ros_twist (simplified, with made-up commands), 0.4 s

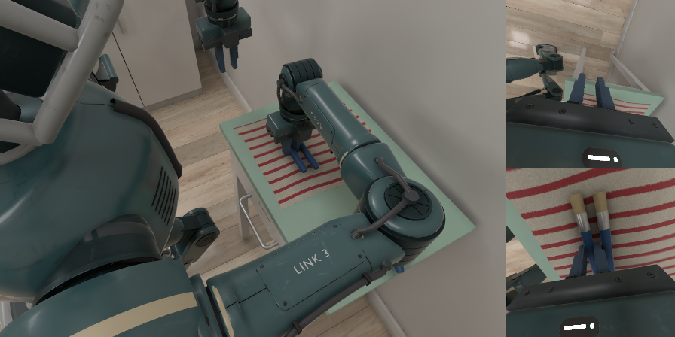R 424 65 128, 1 0 -100, 100 -5 1, 15. L 378 298 223, 1 0 -100, 100 -4 1, 21. Base. Camera 148 -279 705, 25 49 -84, 88 -47 -1

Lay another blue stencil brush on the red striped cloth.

right_twist: {linear: {x: 0.000, y: -0.001, z: -0.002}, angular: {x: 0.00, y: 0.00, z: 0.00}}
right_gripper: {position: 0.030}
left_twist: {linear: {x: 0.000, y: 0.000, z: 0.000}, angular: {x: 0.00, y: 0.00, z: 0.00}}
left_gripper: {position: 0.021}
cmd_vel: {linear: {x: 0.000, y: 0.000}, angular: {z: 0.000}}
